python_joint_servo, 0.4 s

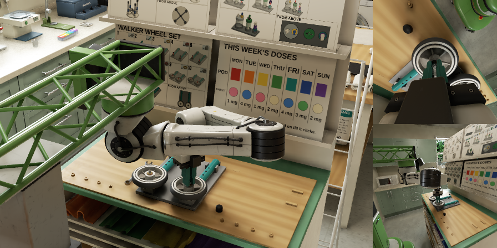R joints 81 97 -103 140 -96 77 0, 565 -73 102, 0 0 -100, -86 51 0, 12. Torso joints 429. Base. Camera -693 -661 1059, 80 38 -47, 43 -90 1
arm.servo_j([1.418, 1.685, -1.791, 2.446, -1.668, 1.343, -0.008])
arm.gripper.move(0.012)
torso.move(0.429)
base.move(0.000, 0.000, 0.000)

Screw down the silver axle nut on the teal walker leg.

arm.servo_j([1.426, 1.639, -1.767, 2.443, -1.676, 1.396, 0.934])
arm.gripper.move(0.000)
